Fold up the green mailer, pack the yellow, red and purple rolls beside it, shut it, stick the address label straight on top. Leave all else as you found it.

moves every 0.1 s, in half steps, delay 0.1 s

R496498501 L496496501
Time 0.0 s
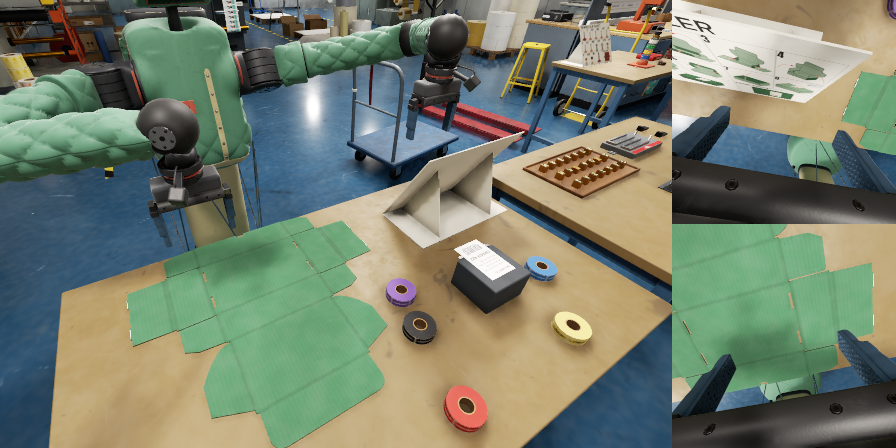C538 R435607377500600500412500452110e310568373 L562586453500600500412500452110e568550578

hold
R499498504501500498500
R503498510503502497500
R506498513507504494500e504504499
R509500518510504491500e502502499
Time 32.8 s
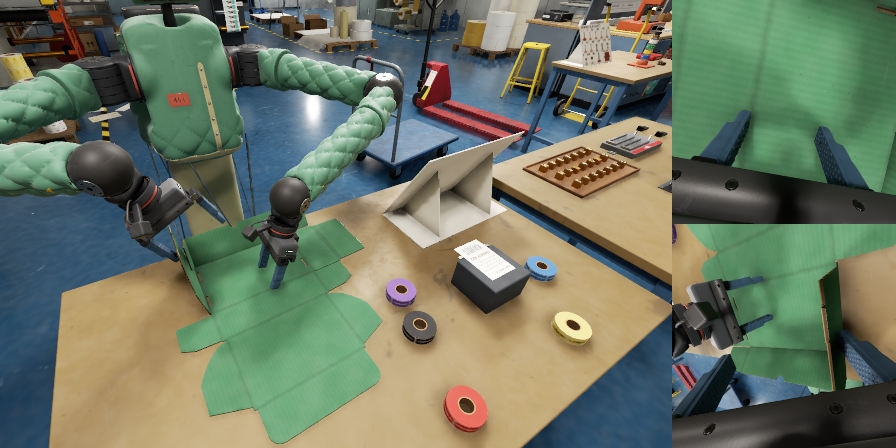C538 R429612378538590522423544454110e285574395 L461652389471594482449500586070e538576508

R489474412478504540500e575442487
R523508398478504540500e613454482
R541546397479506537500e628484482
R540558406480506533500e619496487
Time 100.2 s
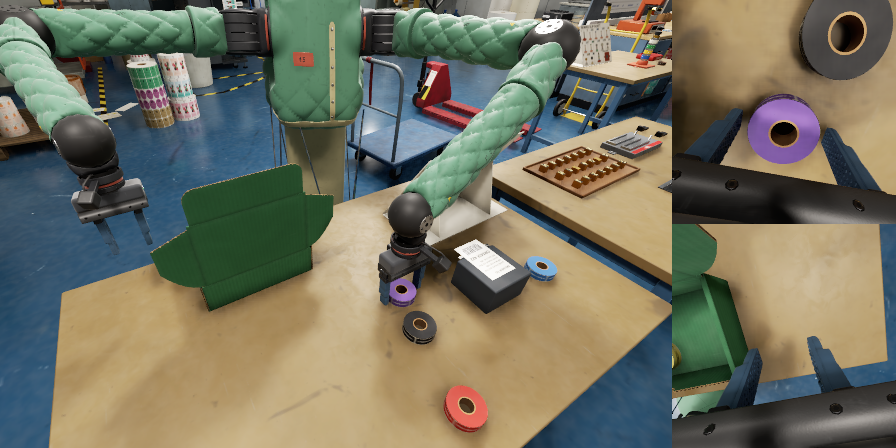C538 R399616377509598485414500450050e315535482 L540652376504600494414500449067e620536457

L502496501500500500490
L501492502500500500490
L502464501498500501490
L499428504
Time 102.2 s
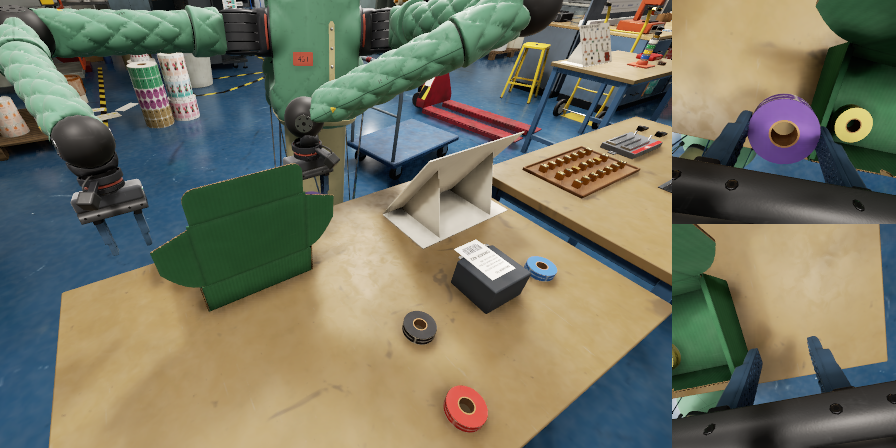C538 R398617376509599485414500450050e315535481 L481622423504600494414501449066e589515445

L378498437e376534458
L378500437e373540463
L380506437e373544470
L380510437e370550475
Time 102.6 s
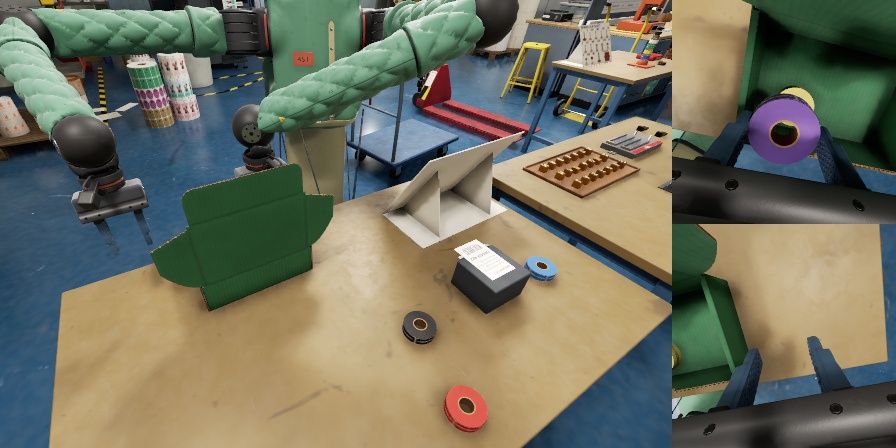C538 R399616377509598485414500450050e315535481 L455623410504600494414501449066e564520438

L397512446e387548482
L424510459e412540490
L460504478
hold
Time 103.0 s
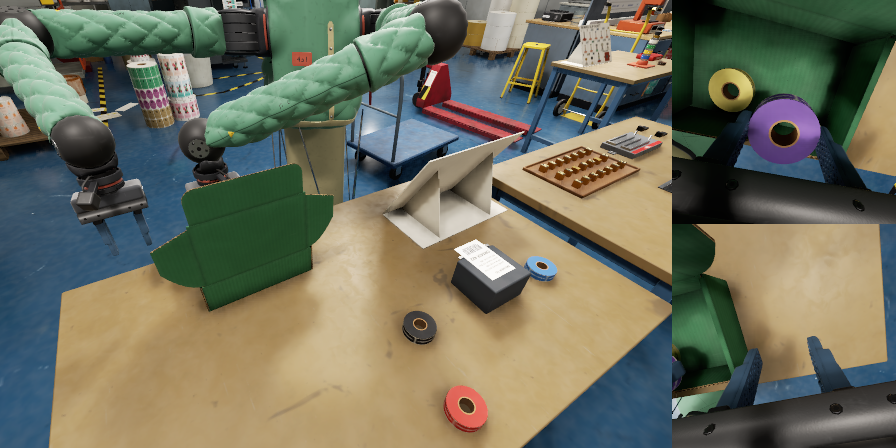C538 R398617376509598485414500450050e315535481 L437625400504600494414501449066e549525436

L504494499
hold
hold
hold
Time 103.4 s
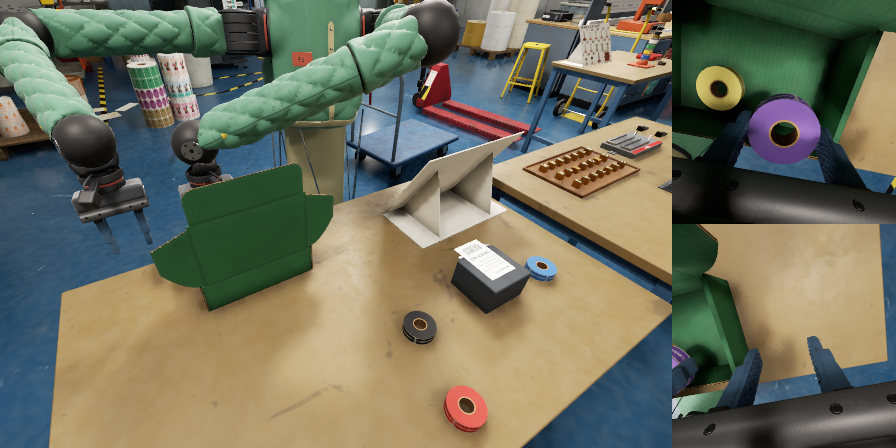C538 R399616377509598485414500450050e315535481 L435626399503600493414500449066e547525436

L500540500502502499500
L500580500e475566493
L502608501e471584492
L502596499e474574495
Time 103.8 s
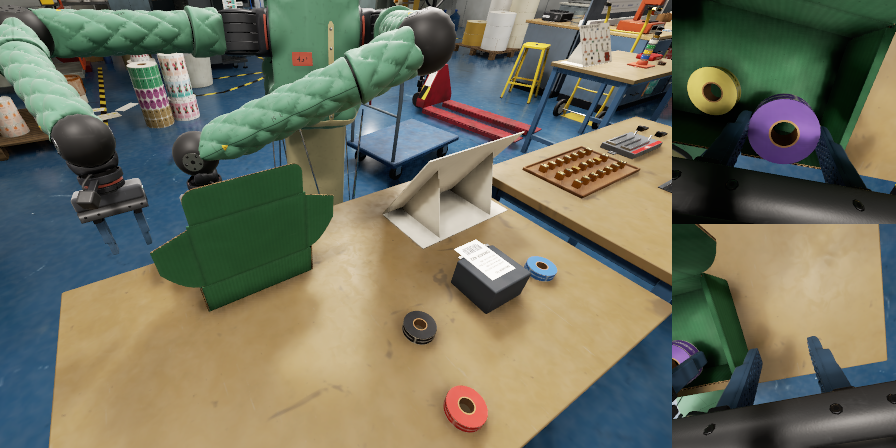C538 R398616377509598485414500450050e315535481 L434636399504600495414501450066e545534435

L503572503e476562496
L501536504e481536499
L501514504
L501508504500500500515
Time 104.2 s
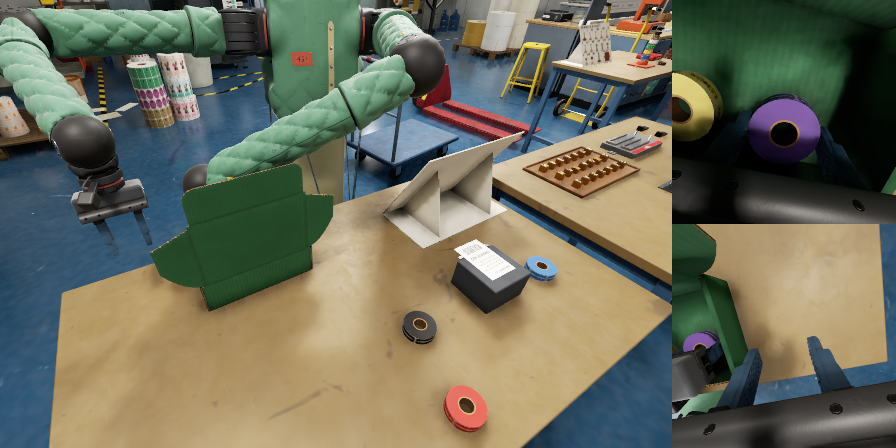C538 R399616376509598485414500450050e315535481 L435649398504600495414500450066e543540435

L501502502
hold
hold
hold
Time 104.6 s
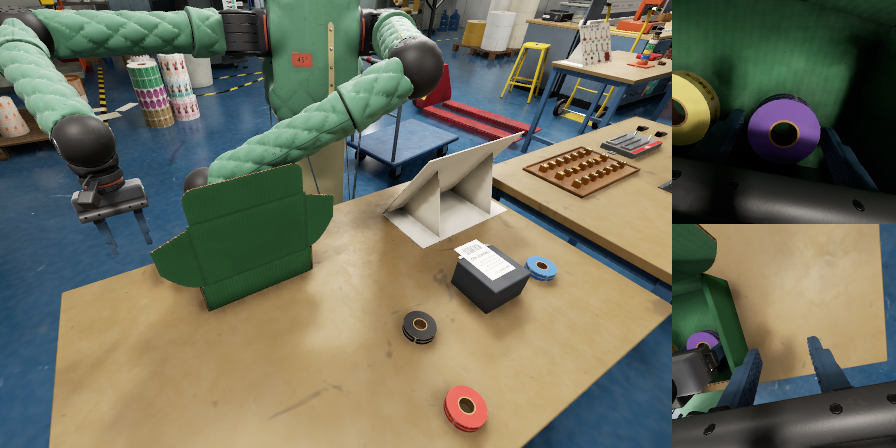C538 R399616377509598485414500450050e315535481 L435651399504600495414501450081e543541435

hold
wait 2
L502490501
L502464501
L502428501
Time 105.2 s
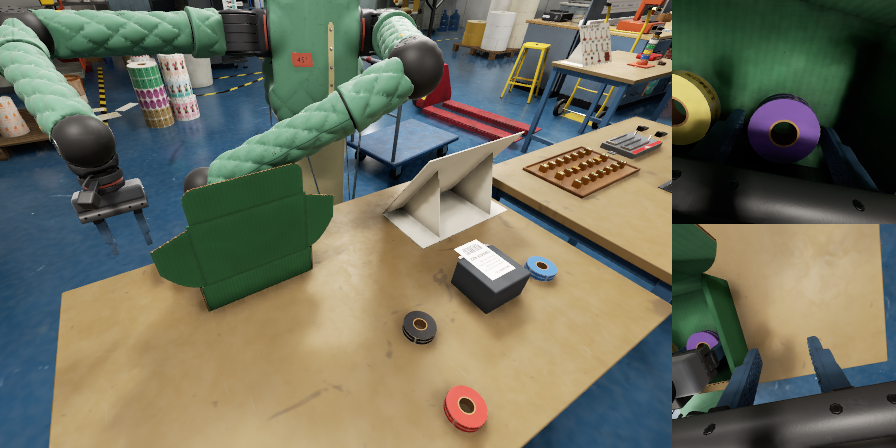C538 R399616377509598485414500450050e315535481 L435650399504600495414501450081e543541435

L503394503e505452503
L510374507e516436506
L544396525498500499500e546440508
L585434544498500499503e576454510
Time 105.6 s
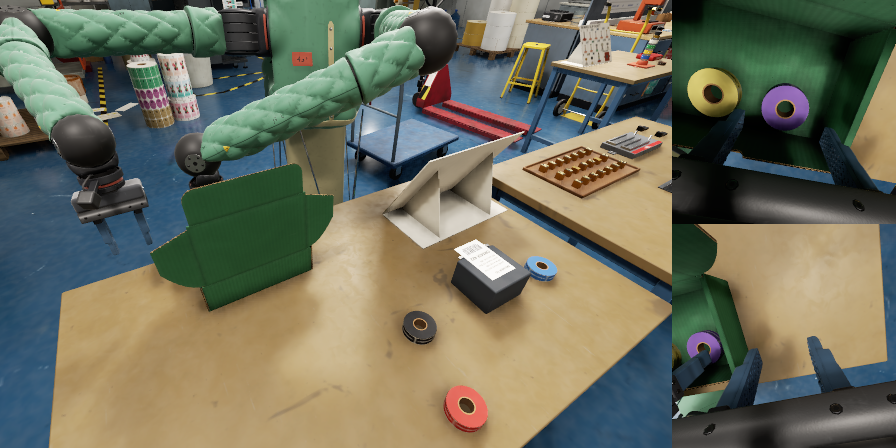C538 R399616377509598485414500450050e315535481 L436629399504600494414500450081e547529436

L614466557497500497500e598462514
L626486564497500497504e601472517
L627496568495500497500e602478521
L627498568e605480526
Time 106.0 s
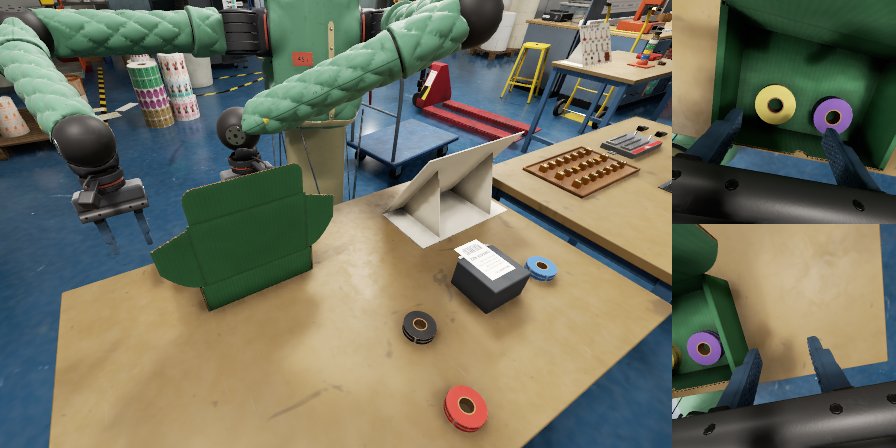C538 R399616377509598485414500450050e315535481 L458623411505599491414500450085e566518439

L625496566497500497500e600482530
L627498566496498495500e601484534
L629498557497500497500e601488540
L633498543497500497504e607490546
